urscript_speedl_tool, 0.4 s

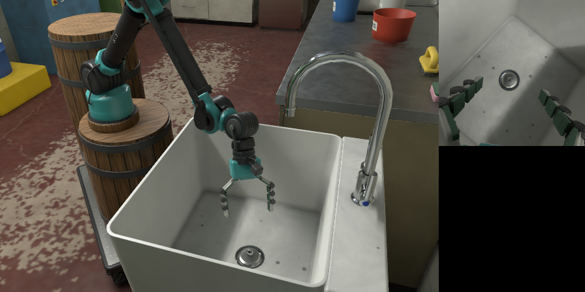R 63 760 773, 7 91 -42, -99 0 -16, 116. Camera 1473, -2 56 83, 100 3 0

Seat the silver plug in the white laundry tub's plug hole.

halt
